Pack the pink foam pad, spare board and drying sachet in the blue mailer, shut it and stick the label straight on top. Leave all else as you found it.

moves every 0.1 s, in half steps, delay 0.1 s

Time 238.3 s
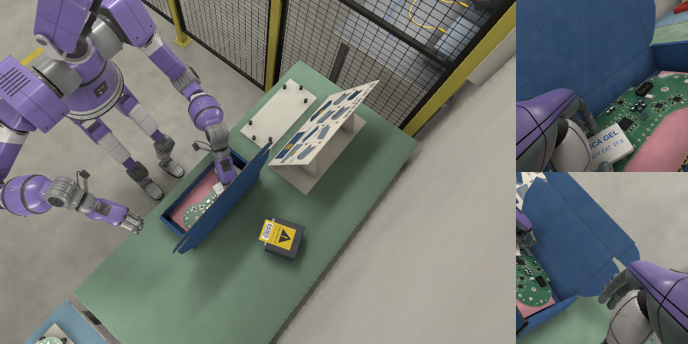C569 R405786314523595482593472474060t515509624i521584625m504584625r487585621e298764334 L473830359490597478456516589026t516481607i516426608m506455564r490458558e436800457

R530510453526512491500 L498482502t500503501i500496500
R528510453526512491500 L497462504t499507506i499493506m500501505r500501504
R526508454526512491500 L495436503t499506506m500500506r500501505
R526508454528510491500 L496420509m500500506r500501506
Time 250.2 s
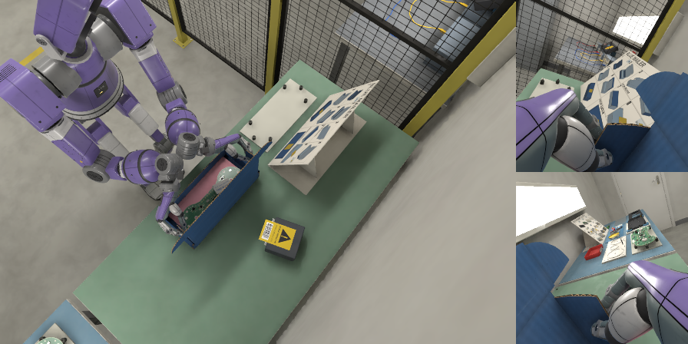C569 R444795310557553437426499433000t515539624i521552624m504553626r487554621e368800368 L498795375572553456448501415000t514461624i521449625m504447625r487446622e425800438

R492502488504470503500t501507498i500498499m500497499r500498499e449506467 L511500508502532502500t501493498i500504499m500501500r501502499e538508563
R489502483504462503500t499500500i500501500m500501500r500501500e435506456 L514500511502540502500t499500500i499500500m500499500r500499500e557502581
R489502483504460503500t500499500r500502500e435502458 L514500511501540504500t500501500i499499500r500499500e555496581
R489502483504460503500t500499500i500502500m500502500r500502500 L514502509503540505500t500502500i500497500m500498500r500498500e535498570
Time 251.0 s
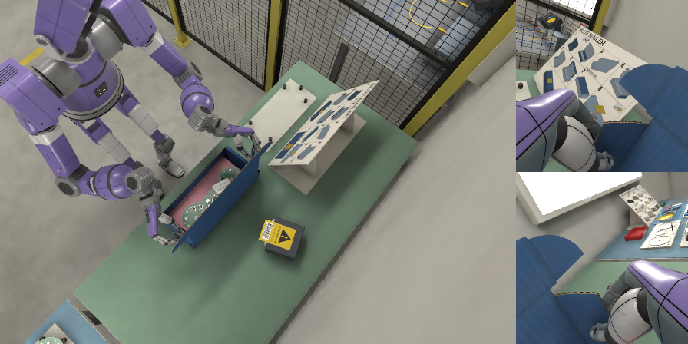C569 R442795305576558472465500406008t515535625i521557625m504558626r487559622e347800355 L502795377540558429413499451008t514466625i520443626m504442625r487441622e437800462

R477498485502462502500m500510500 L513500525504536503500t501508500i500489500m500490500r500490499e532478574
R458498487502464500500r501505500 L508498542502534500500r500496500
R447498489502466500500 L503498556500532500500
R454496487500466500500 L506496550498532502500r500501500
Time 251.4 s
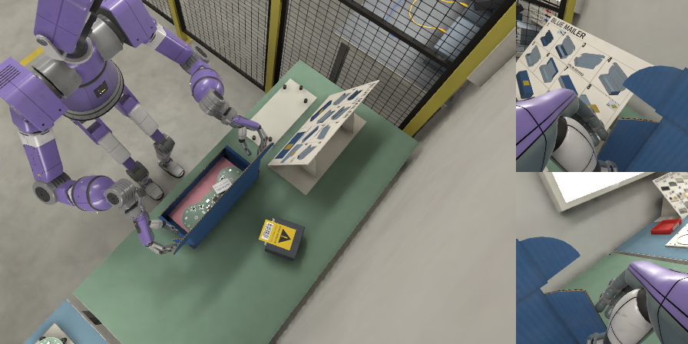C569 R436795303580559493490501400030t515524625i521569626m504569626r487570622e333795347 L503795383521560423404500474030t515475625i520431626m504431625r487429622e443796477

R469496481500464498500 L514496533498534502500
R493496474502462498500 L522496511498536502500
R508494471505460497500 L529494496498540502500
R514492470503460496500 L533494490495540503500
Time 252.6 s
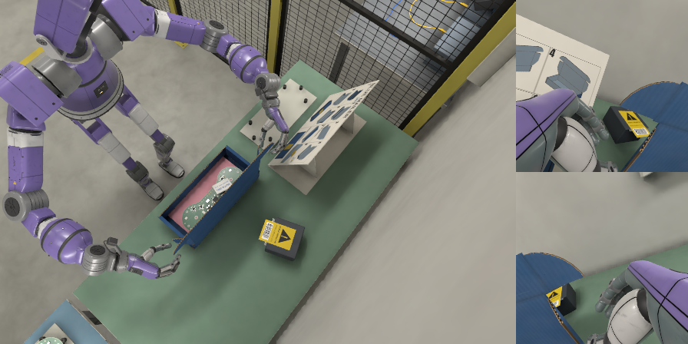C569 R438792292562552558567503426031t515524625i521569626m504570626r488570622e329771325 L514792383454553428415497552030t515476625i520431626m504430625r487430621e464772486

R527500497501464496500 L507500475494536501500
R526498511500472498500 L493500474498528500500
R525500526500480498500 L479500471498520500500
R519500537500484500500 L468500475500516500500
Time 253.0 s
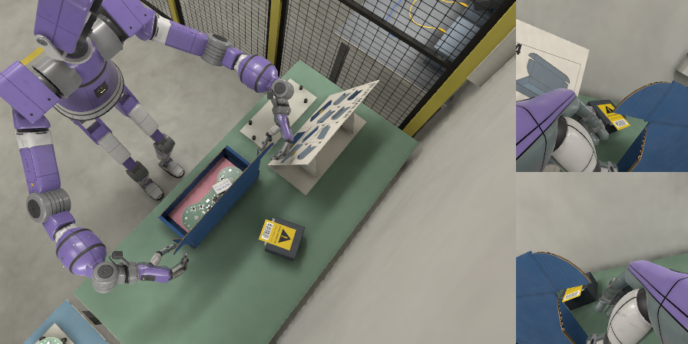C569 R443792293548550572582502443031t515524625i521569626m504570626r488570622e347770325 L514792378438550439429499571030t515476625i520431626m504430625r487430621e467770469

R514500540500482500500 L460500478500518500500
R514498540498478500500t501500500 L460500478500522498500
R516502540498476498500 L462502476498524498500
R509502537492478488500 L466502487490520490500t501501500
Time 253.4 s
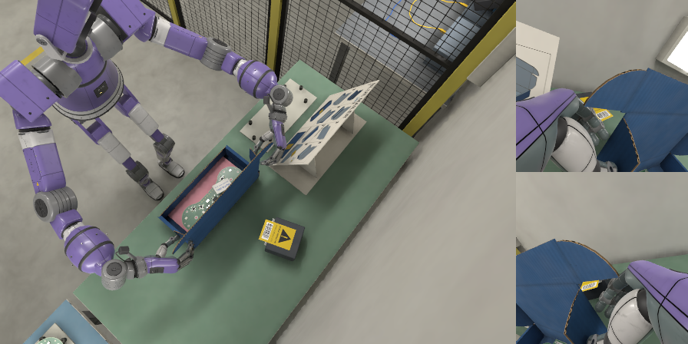C569 R446792301538550578589501455030t514524624i521569625m504570626r488570622e352770325 L506792373431550448440499580030t514475624i520431626m504430625r487430621e467770464

R495506534486484479500t502501500 L467504500481516484500i501500500
R481510533481488472500t502501500 L469510514476512477500
R475510532480490469500 L467512520473510474500t502498500
R471514531478490467500 L465516523471510472500
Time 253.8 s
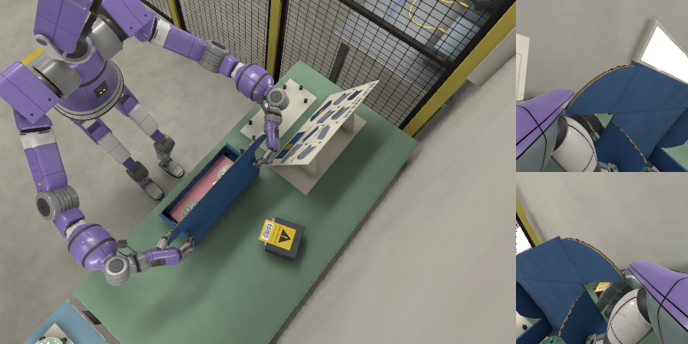C569 R444793308538552576593483466031t515524625i521570626m504570626r488570622e351773327 L500793374432552449450517585032t515477625i521430626m504430625r487430621e465774464

R472518529478490467500 L467518524473510472500
R472522529478488467500 L467522522473512472500
R474524527478484469500 L469522520475514472500t499498499e479526514
R476524526477482473500t500501499 L470524516475518472500i499502499e485518505
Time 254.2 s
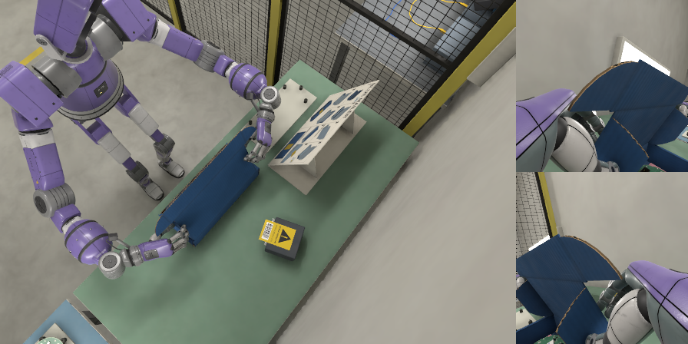C569 R439796313544555571588457478031t516524625i521571626m504570626r488570622e344781332 L494796379438555444463542583032t517476625i521429626m504430625r487430621e459782471

R479524524480482476500t500502499 L474524515478518475500t498498499
R486518518487488485500i501497499 L482518509487512485500r500502500
Rt500501500 Lt499494499i500503500m500501500r500505500
Lt500492499i501504500
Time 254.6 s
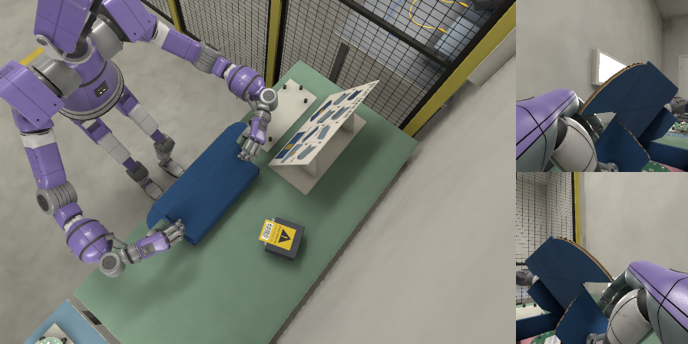C569 R435800316546557569582443492031t515525624i521570625m504570626r488570622e344784335 L490800381440557443478557579032t515477624i520430625m504430625r487431621e457784471

Ri500499500m500499500r500498500 L498502500500500500500
R500504500500500500500t500504500i499497500m501497499r500494500
Rt500505499 L498502498i500504499
R500502502m500498499 Lt501494499
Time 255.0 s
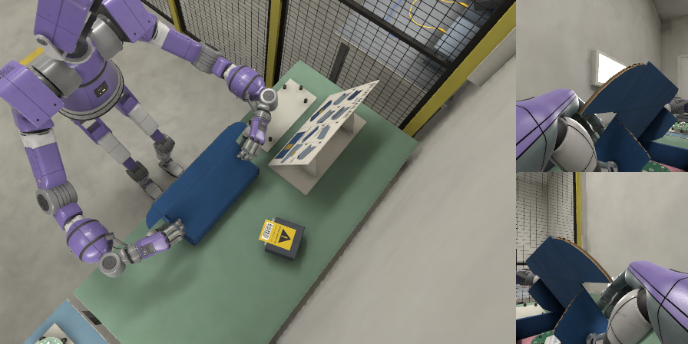C569 R435800316546557569582443493029t515525624i521570625m504568625r488566622e344784335 L490800382440557443478557579030t515475624i521430625m504431625r487435621e457785471

R496508511493494496500t500502500 L493508505498506491500
R491516523482486490500t501501500i500498499e498500500 L485516513494514478500t501495499
R490522529474480487500t501499500 L482520519491520472500t500496499i500503500
R488522528472480488500i500499500 L482520519492520470500
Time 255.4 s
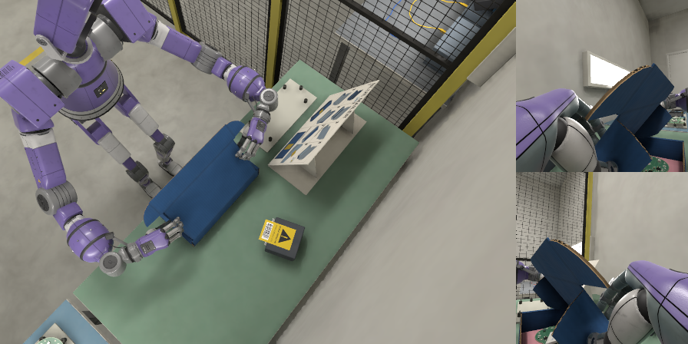C569 R434802319544560567579439503027t515526624i521569625m504567625r488564622e343785335 L488802383443561445489561579029t516475624i521431625m504431625r487435621e457785471

R489520524471480492500 L484520517496520471500t501497500i500503500
R487520522469480494500 L487518516498520469500
R489518514468482496500t501502500 L489516514502518468500t501497500
R488518510468484498500 L489516512505516466500t501498499i500503499m500499500
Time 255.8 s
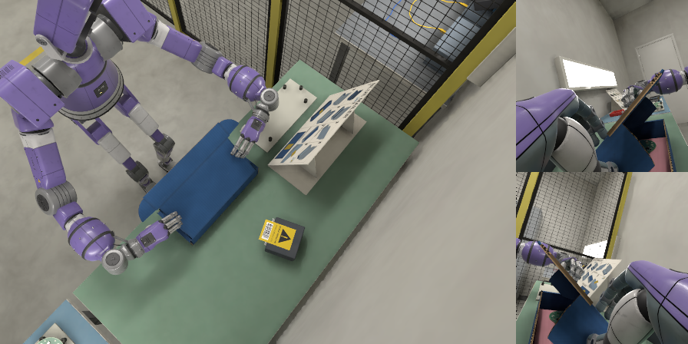C569 R432806323540571559573437526029t515524624i520569625m504567625r488564622e343784335 L485806387449570450513563576031t516476624i521430626m504431625r487435621e457784471

R488516508465486499500 L492516511505514466500i500502499
R489516506465486499500t500499500i501500500m500503500r500505500 L494516511504514468500t499501500
R489518506465488499500m500503501r500506500 L494516511505512466500i500501500r500495500
R489516506465490499500i501498500m500502501 L494516509507510467500i500502500
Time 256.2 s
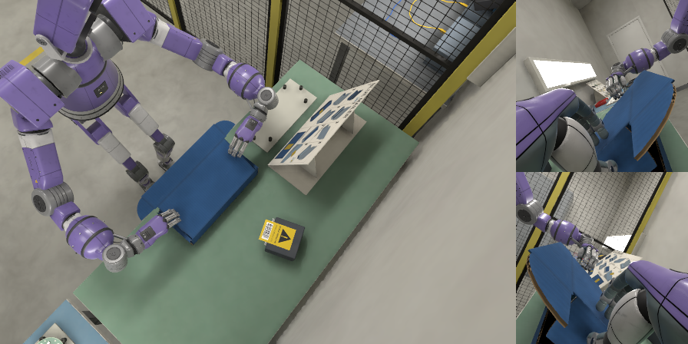C569 R429810324535583544569445548029t515526624i521571625m504568625r488567622e341783334 L484810389463582457535555576030t516475624i521429625m504430625r487435621e458783473

R489516506465492501500 L492516509507508465500
R491518506463492501500i500496500 L490516508507508465500i500503500
R493518507465492501500 L491518506507506465500
R492518509463494501500i500495499 L493518505507506465500
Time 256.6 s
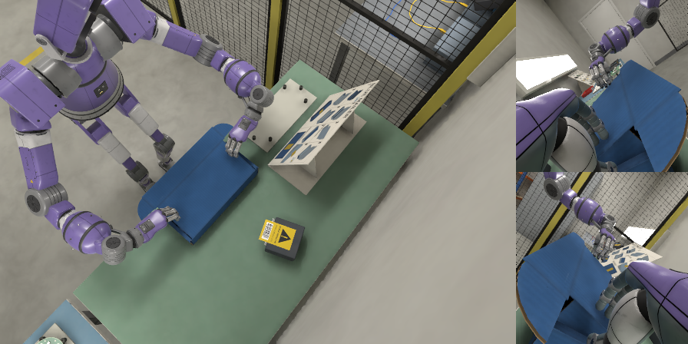C569 R427813324533591524566460564031t515525624i521572626m504569626r488570622e337783333 L483813391482591463551540576030t515476624i521430626m504430625r487430621e458783478

R493518507463494501500i500495499 L493518507507506465500
R493518507465494501500 L491518506507506467500i500502499
R495514505475496501500i500496499 L493512503505504475500
hold
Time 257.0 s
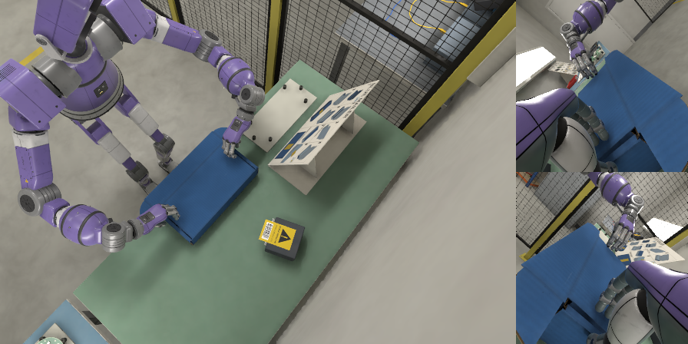C569 R426817325532595502563477574030t515525624i521569625m504569626r488570622e332782333 L482817392504595468562523575030t515476624i521432625m504430625r487430621e457782483

hold
Li500499500
R500502500500500502500t500497501i500501500m500502500r500502500 L500500502t500503500i500496500m500498500r500498500
R489500506492496509500t500492501i500507500m500508500r500508500 L492498509507506493500t500508500i500491500m500492500r500492500
R477496514482488519500t500487500i500515500m500513500r500512500 L482494521519512486500t500513500i500486500m500487500r500488500
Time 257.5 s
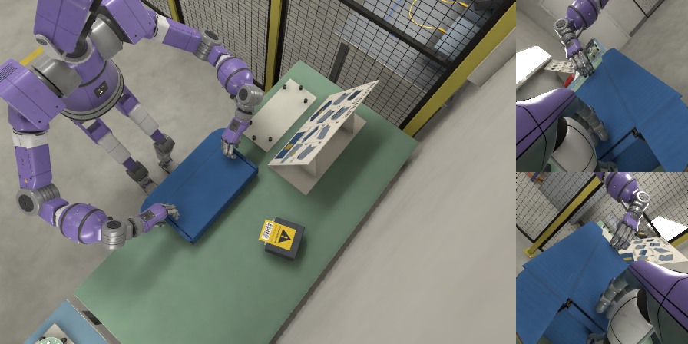C569 R426817325532595499563479575030t515524624i521568625m504570626r488570622e331782333 L482817393506595469563521575031t515476624i521431625m504430625r487429621e457782484

R467492520475484523500t500488500i501518500m500512500r500512500 L476492526526516481500t500512500i500488500m500488500r500488500
R465492523472484525500i501515500 L474492529529518479500
R464494525477488522500i501507500 L472494529524514482500
R464496527482492519500i500501500 L469496531519508486500
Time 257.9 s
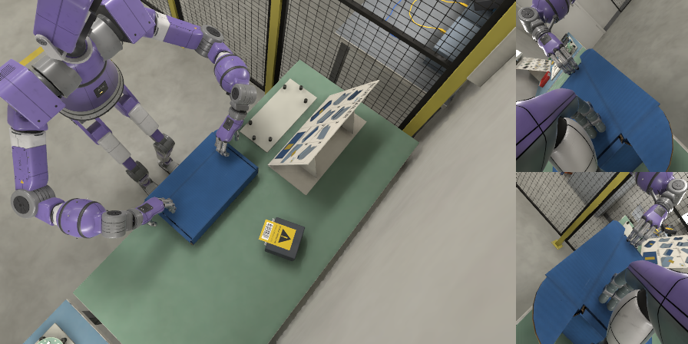C569 R419816328519597486557500582060t515511625i521587625m504584626r488584622e329778330 L478816398516597483571501570058t515490624i521417625m504416625r487416622e459779485

R463500531492502511500 L465500532509498494500e499488535
R463504533502510500500i501497500e453488501 L463502531499490504500
R469510524514508493500 L470506527491492513500
R479512512524502484500i501498500 L484510517484498519500
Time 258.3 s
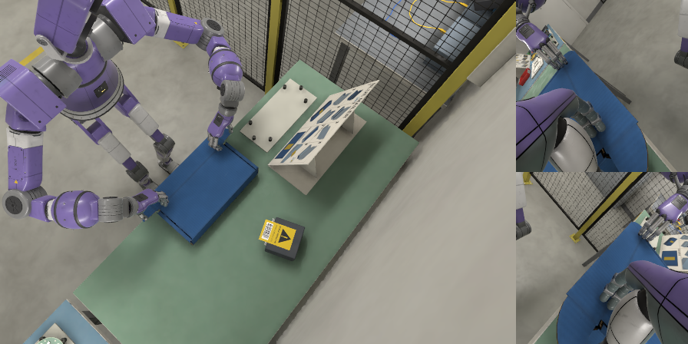C569 R412816334511597479557511582062t515509625i520588625m504584626r488585622e323776329 L472816405521597491571492570060t515491624i521416625m504415625r487415622e459776492

R490516500531498480500i501498501 L498514508479504524500
R495516493531496478500 L503516505474504525500
R497518493533496476500i500498501 L505516505472504527500
R499518496533498476500i500498500 L504516503472502527500
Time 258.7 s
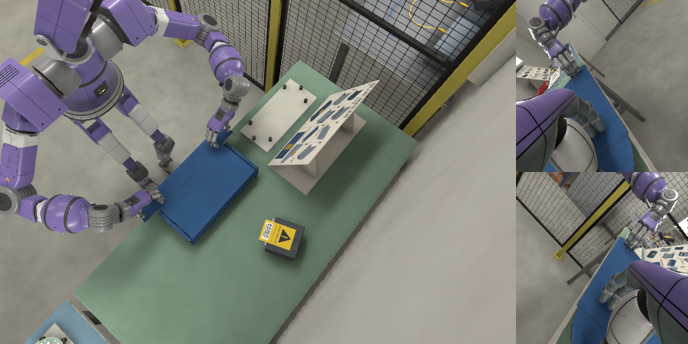C569 R409818336524597498556488582061t515509625i522586626m504584626r488585622e316776332 L469818407506597477571513569060t515491624i521416625m504415625r487415622e455778498

R501518496533500478500t500499500i500501500 L502518500474502529500
R502520498535500477500t501505500i500499500m500499500 L500520498473502531500
R506520501535498477500t501506500m500498500 L497520493471502531500
R509520506533498476500t501500500i500499500m501500500 L494520491474502527500
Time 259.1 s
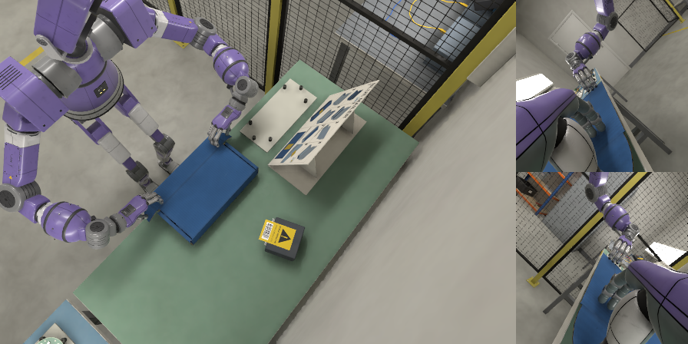C569 R409821336539590521551461576060t514510625i521585626m504584626r488585622e316782337 L469821406486590458567540563060t514491624i521416625m504415625r487415622e451783497

R514518511526498481500t501498500m500501500 L490516488477502522500t501500501
R515514515515500485500t501497500 L486514487483502513500
R513510517502504488500i499501500 L486510487488498500500
R509506514492506490500i499500500 L487504491494496491500t501499500
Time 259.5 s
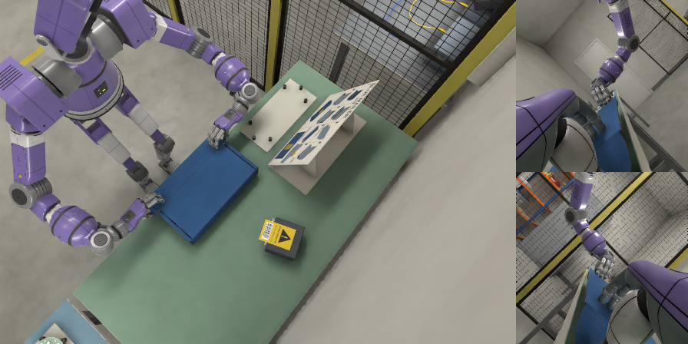C569 R411824339550579537543441568060t515510625i521584626m504584626r488585622e320788341 L467824404472578444560560553061t515491625i521416625m504415625r487415622e447789492

R504504509i500500499 L491500494496496491500i500503501r500503500
R504502503496502497500 L496500497499498496500t501494499i500505500m500502500r500506500
Lt501493499
Rt501502500 Lt500493500i500505500m500503500r500504500
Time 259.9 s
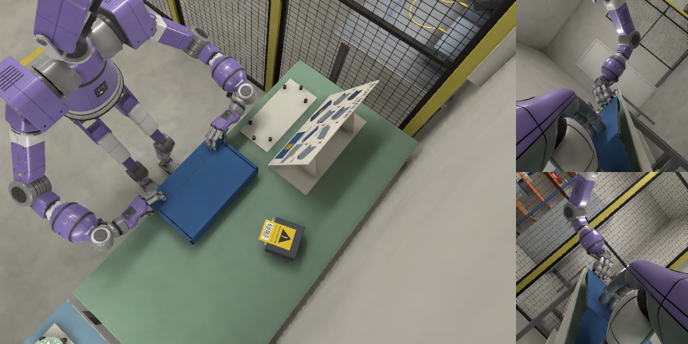C569 R412824341554578533542442570062t515507625i521584625m504585626r488585622e318789343 L465824402477577441561559553060t515491625i521417625m504416625r487418622e445790493

Rt501502499 Lt499497500i500504500
Lt499500500i500503500m501500500
R502502500500502500500t501502500i501500501 Lt500501500
Rt501503500 Lt500501500i500502500m500499500
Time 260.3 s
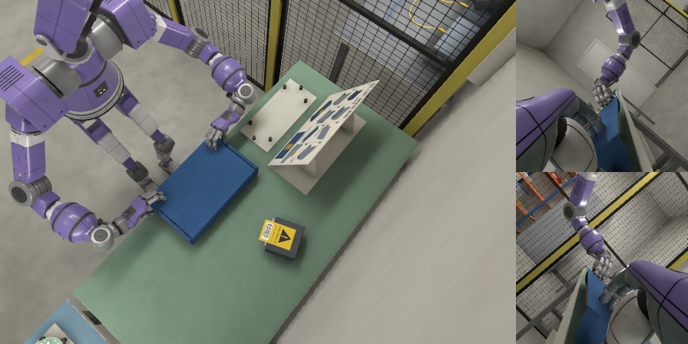C569 R412824340554577533542441570062t515508624i521584625m504585626r488585622e318790343 L465824402477577441561559553056t515488624i521418625m504418625r487422622e445790493

Lt500501500
Li500501500
Lt500501500
Rt500503501
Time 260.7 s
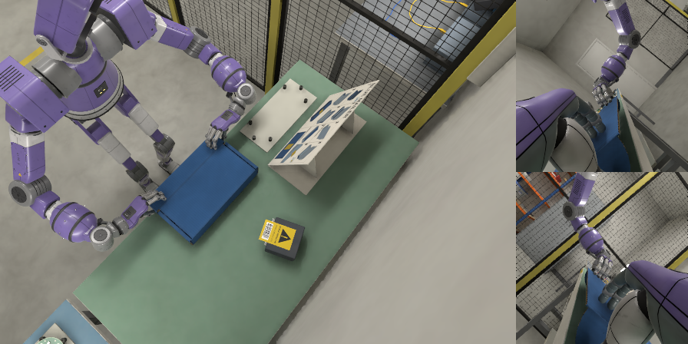C569 R412824340554577533542441569061t515508624i521585625m504585626r488585622e318790343 L465824402477577441561559553058t515490624i521418625m504417625r487422622e445790493

Ri500499500
hold
hold
hold
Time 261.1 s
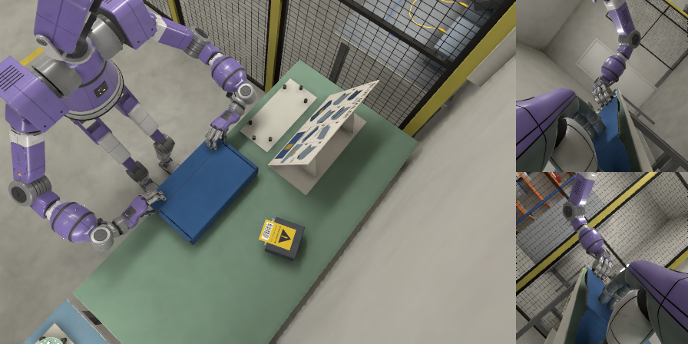C569 R412824340554577533542441569060t515509625i521585625m504585626r488585622e318790343 L465824402477577441561559553059t515491624i521417625m504417625r487422622e445790493

hold
R502502500500500498500 Lt500501500
R502504500503500496500 L500502500
R502504500505500497500 L500502500502500498500
R502504500505500497500
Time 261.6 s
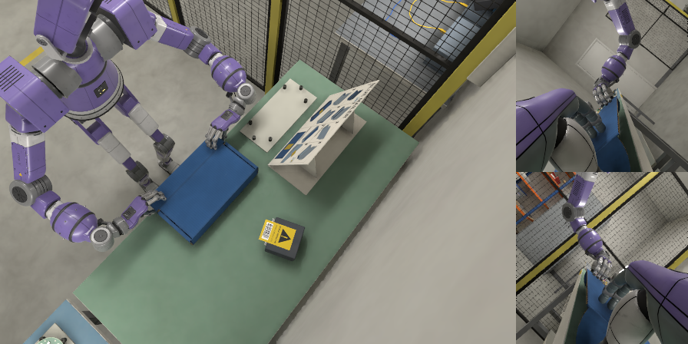C569 R412824341555576534541440569060t515510625i521584625m504585626r488585622e318790344 L465824402477577441561559553060t514492624i521417625m504417625r487422622e445790493

Rt500501499
hold
hold
hold
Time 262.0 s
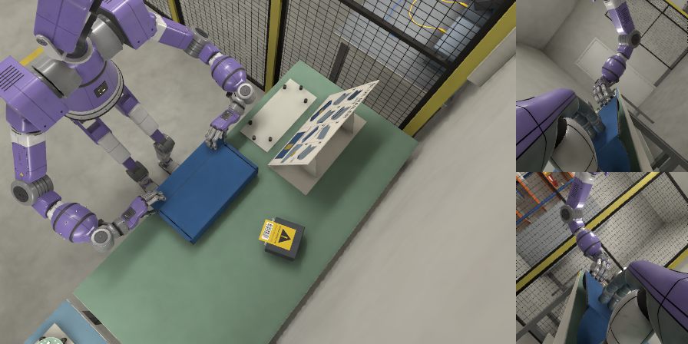C569 R413824341556575535540438568059t515510624i521584625m504585626r488585622e319790344 L465824402477578441562558553060t514492624i521417625m504417625r487422622e445790494

hold
Rt501500501 L500502500500500500500
hold
L500504500498500502500
hold
Ri500499501
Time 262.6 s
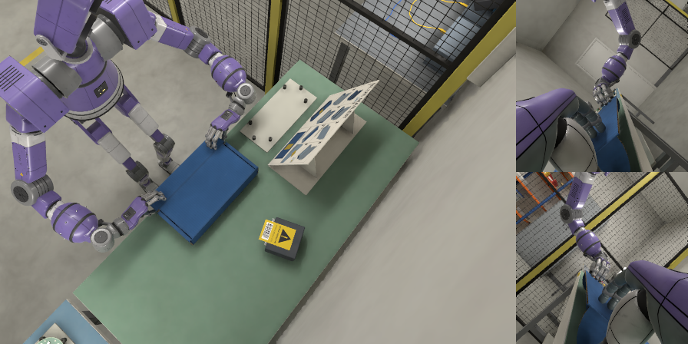C569 R413824341556575535540438568060t515509625i521584625m504585626r488585622e319790344 L465824402477577441562559553060t514492624i521417625m504417625r487422622e445790493

L500502498
hold
hold
Ri500499500 L500502500500500502500
Rt500500499i500499499
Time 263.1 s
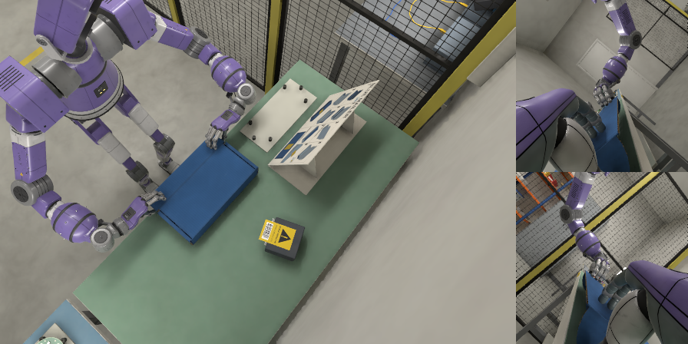C569 R413824341556575535540438568060t515509625i521584626m504585626r488585622e319790344 L465824402477577440561559552060t514492624i521417625m504417625r487422622e445790493

L500504498497500504500
hold
hold
Rt500501500i501498500
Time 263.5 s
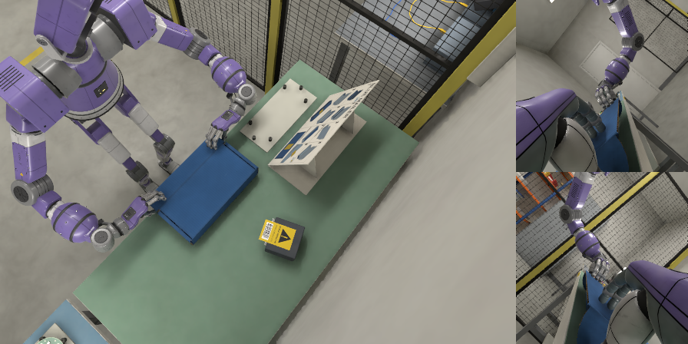C569 R413824341556575535540438568061t515509624i521584625m504585626r488585622e319791344 L465824402475575439560561551060t514492624i521417625m504417625r487422622e444791493

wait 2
R500504500t500501501 L500504500498500500500
R500506500498502498500 L500506500498498498500
R500508502499504496500t500502501i500498501 L498508500496496497500
R500508502499506496500 L498508500496496497500i500501500
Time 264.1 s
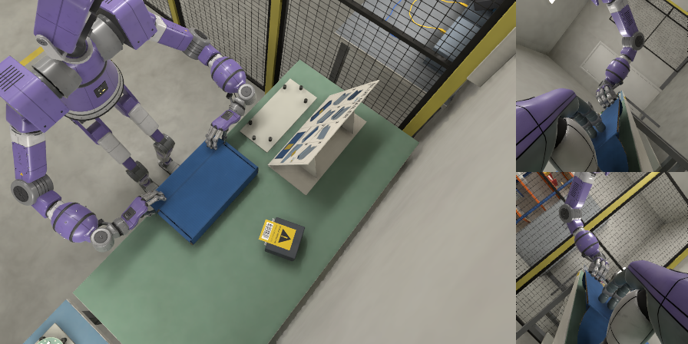C569 R413825341557575534540438567061t515509625i521585625m504585626r488585622e319791344 L465825402476575438560562551060t514492624i521417625m504417625r487422622e444791493

R500508500499504496500 L498508500496496497500
R502510500499504496500t501501500 L500508500496496497500t501499500
R502510500499504496500 L500510498498496498500
R502510500499506496500 L500510498498496498500
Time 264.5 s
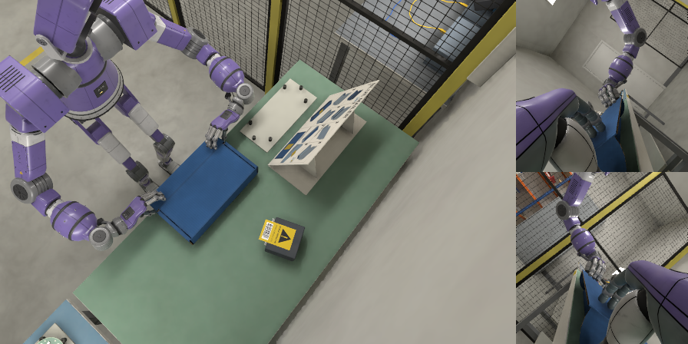C569 R412825341561572533540437566061t514510625i521585626m504585626r488585622e318792346 L465825402479573435560562550061t514492624i521417625m504416625r487422622e442792494

Rm501498500
Rt502501499m501498499 L500508498500498498500
R504508499498500502500
Ri499497499m500497499
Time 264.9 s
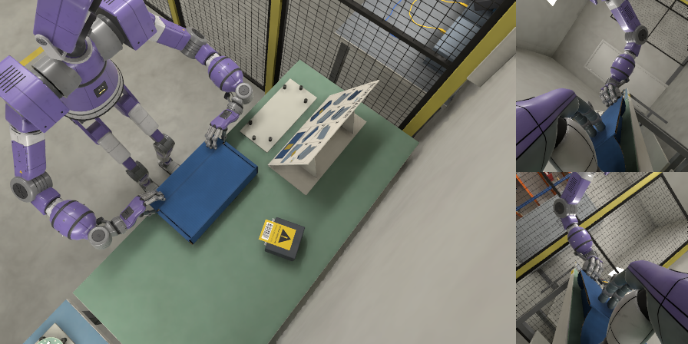C569 R412826341563571532540436566061t515510624i521585626m504586625r488585622e317792348 L465826403480572434560563550061t514492624i521416625m504415625r487422622e441793494

hold
R504506499496504501500t501500500 L503506496503498496500
R503506496493504503500i500496500 L501506496503496495500
R503506496493504503500m500496501 L500508498506496493500
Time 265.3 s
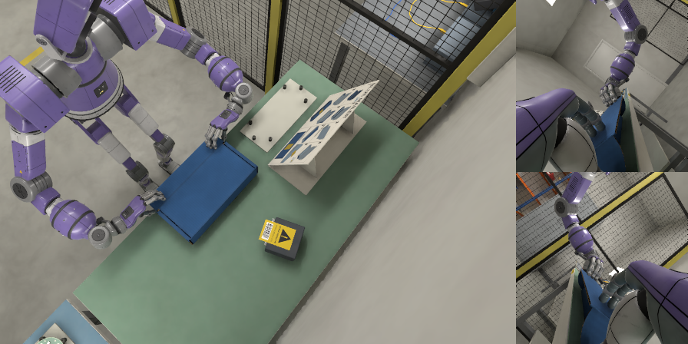C569 R412826341563572530540437567061t515509624i521585625m504585624r488585622e317792348 L465826403482572434560562551062t515492624i521416625m504415625r487422622e441793495

R503508496493504503500t500501501i500496501 L500508498505496495500
Rt499500501
hold
R505508497i500495500 L503508495503498496500
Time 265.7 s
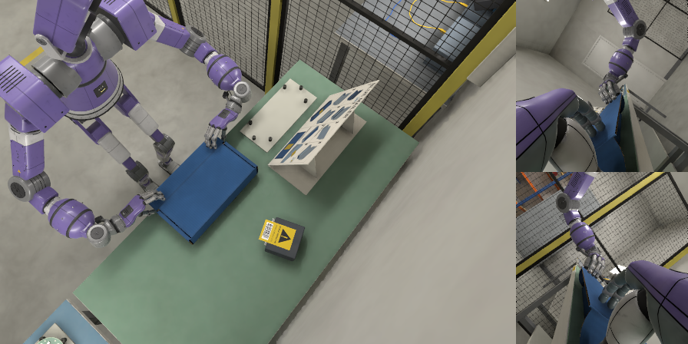C569 R412826341563572528541439568061t515509625i521585625m504586625r488585622e315792348 L465826403484573434561560552062t515492624i521416625m504415625r487422622e440792496

Rm500495500
hold
hold
R505506497501498506500 L503504495505502503500t500498500
R505502495504494509500m499495500 L503500495507506507500
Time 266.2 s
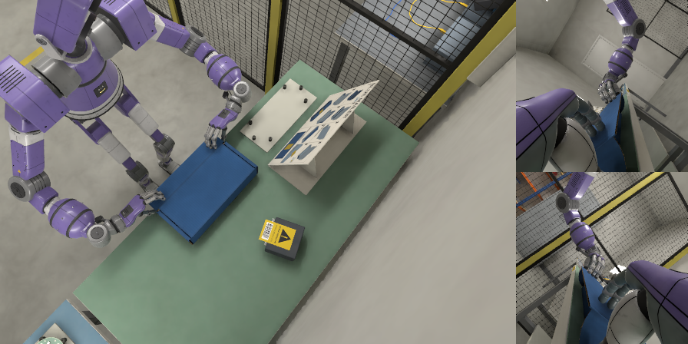C569 R412825341563572528541439568061t515509625i521585625m504585625r488585622e315792348 L465825403485573434561560552062t515492624i521415625m504415625r487422622e440792496

R505498495506492509500 L505498495509508508500
R505498495504492509500 L503496496509508508500t500499500
R502500498503496505500m500496500
L500500498500502502500
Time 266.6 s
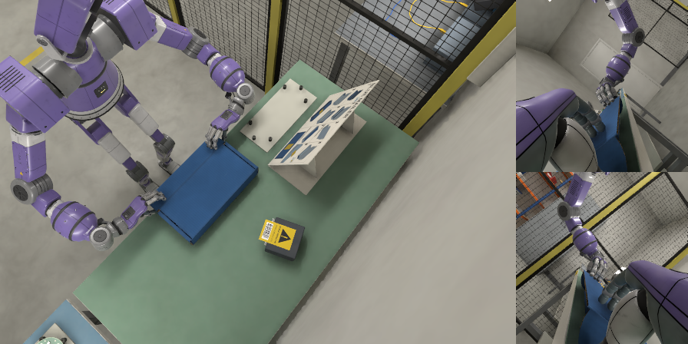C569 R413825341558574534540438567060t515508625i521583625m503583625r488585622e319791345 L465825402478575438560561552061t515492624i521416625m504416625r487422622e443791494

R500506500498502498500t500501499 L498504498498500500500
R500508498496504497500t500502499m501498499 L498506500496498497500
R500510498496504497500i500498500 L500508500497496495500
R500510498498506498500m501498500 L500508500496496497500
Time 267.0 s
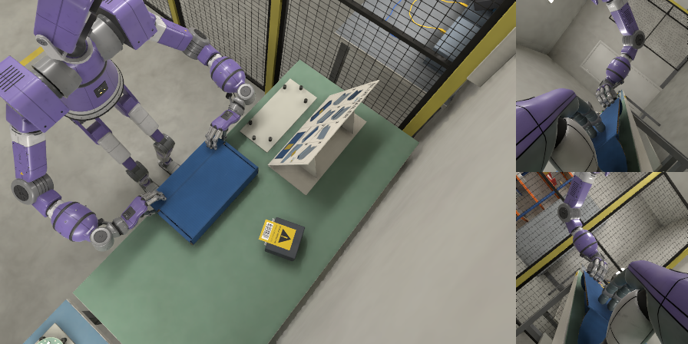C569 R413825341559574534540437567060t515508624i521583625m504583625r488585622e318791346 L465825402477575437560561551061t515492624i520417625m504417625r487422622e443792493

R500510498499506496500i500498501 L500508498496496497500
R500512500 L500510500496496497500
R500510500498502500500 L500510498498496498500
R502508498498502502500
